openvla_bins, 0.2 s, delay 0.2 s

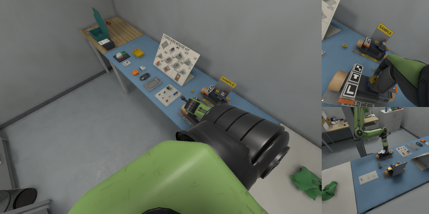R 252 30 753, 2 47 88, 88 -43 21, 9, tips 13 30 124, 16 65 126, 7 45 70, -10 42 62. Base. Camera 809, 0 -48 -88

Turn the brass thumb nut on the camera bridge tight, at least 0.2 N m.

128 128 128 128 128 128 42 127 126 129 128 130 128 128 128 128 128 128 128 128 128 128
